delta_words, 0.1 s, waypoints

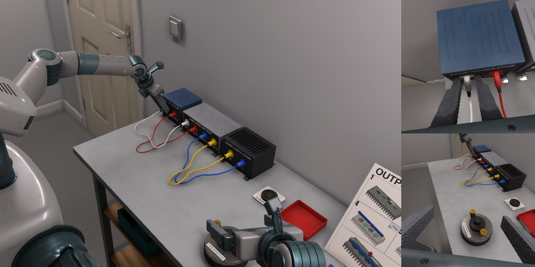R 112 683 614, -26 54 80, 97 10 24, 128. L -127 911 1463, 37 88 31, 64 0 -77, 27. Base. Camera 974, 2 58 81, 100 -3 0

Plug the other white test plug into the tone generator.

R right 1 L up 2 tipaway 0 B500500500
